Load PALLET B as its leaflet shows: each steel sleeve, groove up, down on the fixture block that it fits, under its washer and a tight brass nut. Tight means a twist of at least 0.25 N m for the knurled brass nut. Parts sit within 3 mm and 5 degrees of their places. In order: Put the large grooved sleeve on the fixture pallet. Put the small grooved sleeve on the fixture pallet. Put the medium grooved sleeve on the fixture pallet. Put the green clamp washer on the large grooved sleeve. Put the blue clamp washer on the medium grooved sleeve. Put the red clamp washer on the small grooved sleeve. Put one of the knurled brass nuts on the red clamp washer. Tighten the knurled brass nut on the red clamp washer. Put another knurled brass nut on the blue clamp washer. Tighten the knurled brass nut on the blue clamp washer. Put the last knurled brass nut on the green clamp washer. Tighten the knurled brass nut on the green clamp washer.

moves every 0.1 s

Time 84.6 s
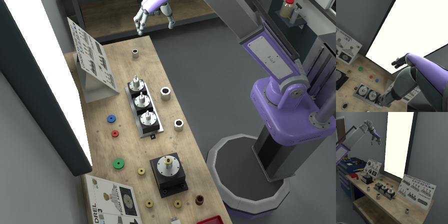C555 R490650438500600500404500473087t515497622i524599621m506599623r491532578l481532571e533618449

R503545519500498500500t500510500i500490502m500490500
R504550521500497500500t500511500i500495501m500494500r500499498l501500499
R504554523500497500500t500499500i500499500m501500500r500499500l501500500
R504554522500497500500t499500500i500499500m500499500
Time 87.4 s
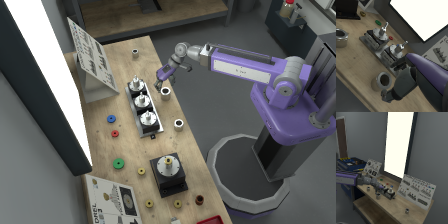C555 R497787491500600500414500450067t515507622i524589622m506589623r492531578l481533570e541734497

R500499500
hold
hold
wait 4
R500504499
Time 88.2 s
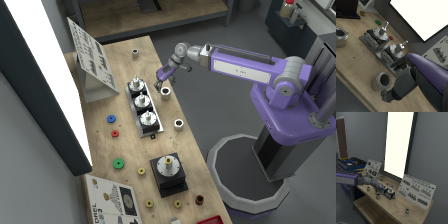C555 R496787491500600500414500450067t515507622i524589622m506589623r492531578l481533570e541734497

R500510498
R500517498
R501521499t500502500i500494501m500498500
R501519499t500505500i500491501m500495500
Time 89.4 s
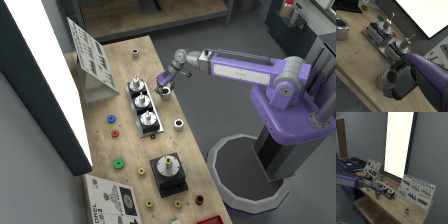C555 R497797490501600500414501450047t515515622i524578623m505578623r492530575l483531566e541742496

R498476500500502501500t505544482i497472494r500499496l501499496
R494463501500503501500r500499496
R487453502500504500500t505545481r500499496l501499496
R478449504500504500500r500499496l501500496
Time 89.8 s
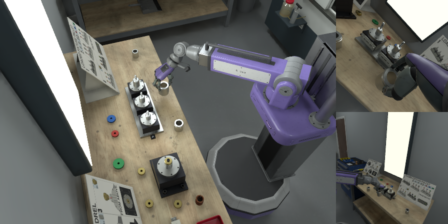C555 R493783490500600500412500453047t516515623i524577623m505577623r492529570l483530561e539732496

R470451505500504500500t504544482i497474494m501477492r500499496
R465457506500504500500t503542483i497475495m501478493r500499496l500500497
R461460506500504501500t503541484i497476495m500479493r500500496
R458463507500504501500t503540485i497477495
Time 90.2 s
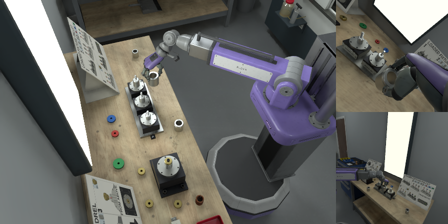C555 R479767493500600500409501458047t515515623i524577623m506578623r492528566l483530558e527719497

R457465508500504501500t503538486m500480494r500500497
R457468508500504500500i498477496r500500497l501501500
R460473506500504501500
R467482505500504501500t503537487i498478496
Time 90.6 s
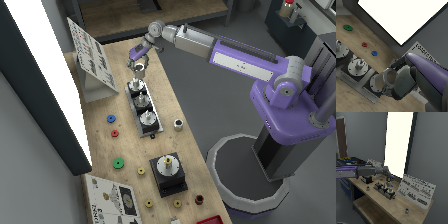C555 R462756495501600500407501463047t515515623i525577623m506578623r492528564l483531557e511709500

R477492504500503501500
R488502503500502501500t503535488i497479496m499481494r499501498
R496505501t503534489m499482495
Ri497480496
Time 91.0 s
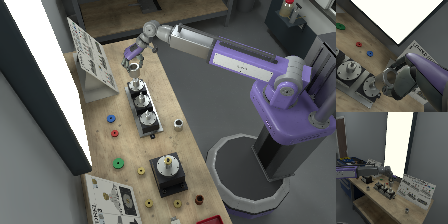C555 R457757496500600500406500465047t515515623i525577623m506578623r492529564l483531556e505709500

R502498499t503533489
Rl500500501
Rt503536487i497478496m500481494
R501497500t504539485i497476495m500479493
Rt504540485m500478493
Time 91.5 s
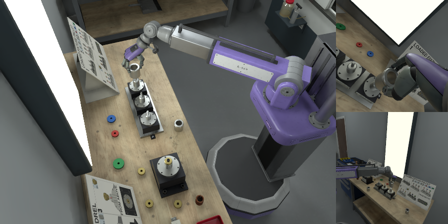C555 R457758496500600500406500465047t515515622i525577623m506578623r492529564l483531556e506709500

Rr500500499
R502497500i496476495
hold
hold
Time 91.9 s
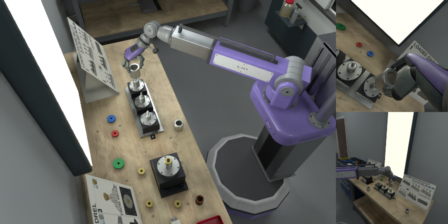C555 R457758496500600500406500465047t515515622i524577623m506578623r492529564l483531557e506710500

hold
R502502500
R502509500
R502516500
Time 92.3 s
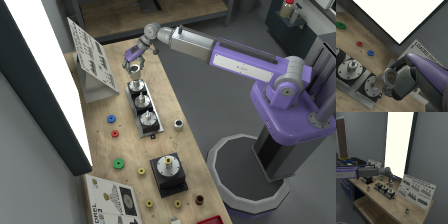C555 R457761496500600500406500465047t515515622i524577623m506578623r492529564l483531557e506711500

R501519500
R501521500
R502521499
R502521499
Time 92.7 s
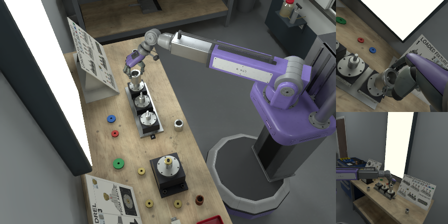C555 R457770496500600500406500465047t515515622i524577623m506578623r492529564l483531557e506719500

R502520500
R501517500
R502516500t503531491i498481497m500483495l501500500
R502511500t501511498i499494499m500494499r500500499l501500500
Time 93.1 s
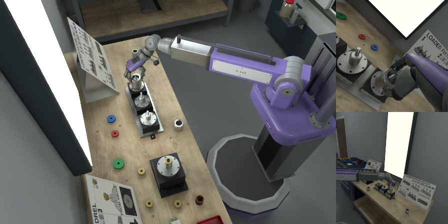C555 R457777496500600500406500465048t515515622i524577623m506578623r492529564l483531556e506725500

Rt500499500i500501500m500501500r500500501l500500501
Rr499500500l500500501
Rt500499500r499500500
Rt500499500i499500500m500500499r500500499
Rt500497500i499502500m500502500
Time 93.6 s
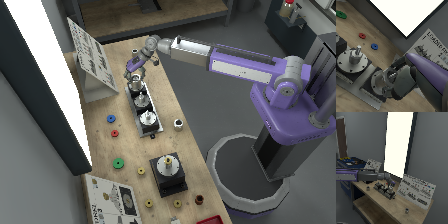C555 R458778496500600500406500465053t515513622i524580623m506581623r492529565l482531557e506727500

Rt500494500i499506500m500506500r500500503l500500504
Rt500494500i500510500m500510500r500501507
Ri500507500m500507500r500501505l500500509
Ri500502500m500503500l501499507
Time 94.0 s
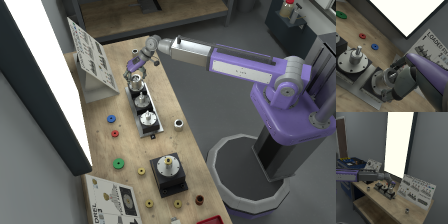C555 R458778496500600500406500465068t515507622i524589623m506590623r492530570l482531563e506727500

R500499503500501500500t500500499m500498500r500501503l500500506
R500498508500502500500t500501500r499501503l500500504
R499499518500505500500i500499500r499501503l500501503
R497500530500507500500r499501503l501501502
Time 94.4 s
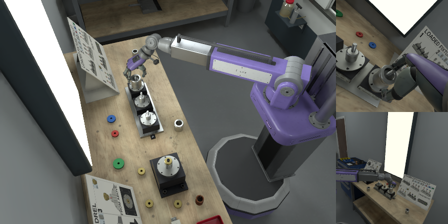C555 R457778501500600500405500469066t515507622i524588623m506588623r491531575l482531568e506726502

R496503542500510500500t500502500i500501500m500497500r500501504l501502503
R495504551500511500500t500504500i500502500m500495500
R495506557500513500500t500504500l500501502
R495505558500513500500t500504500m500495500
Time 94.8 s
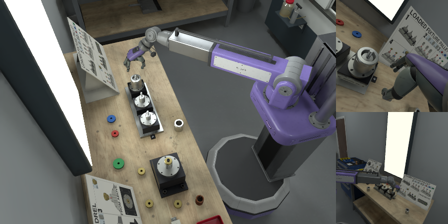C555 R455780521500600499401500484061t515511622i524590623m506583623r491532578l482532570e504728515

R495505557501513500500i500501500
R495505557501512500500
R494506558501512500500t500502500
R494506557501512500500
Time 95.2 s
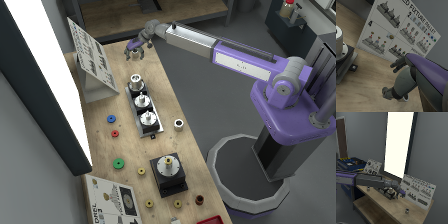C555 R452782540500600499400500498057t515513622i524590623m506581623r491532578l482532570e502730531

R495506557501513500500i500499500m500498499
R495507556501513501500t501515497i499491501m500491498r500499497l501500498
R495510552501512501500t500500499i500498500m501500500r500500499l501500501
R496514547501511500500t500498500i500496500
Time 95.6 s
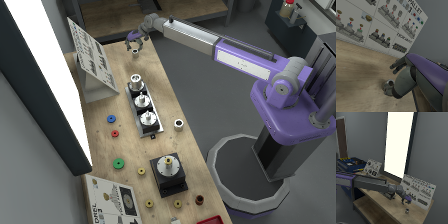C555 R450786565500600499401500517046t515520621i523585623m506577622r492531577l482532570e499733547

R497515534501509500500i501498500m500505501r500500501
R499516519501507500500i500496500
R500512506t500504499m500498499
R500506500500502500500t501519496i499491500m500490498r500499496l501500498
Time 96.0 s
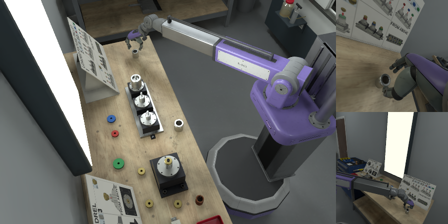C555 R449792572500600500403500525048t515517621i523582623m506579623r492532579l482532571e497738553

Rt500499500i501500500m500501500r500500499l500501500
Ri501500500
Ri500503500
Rl500500501
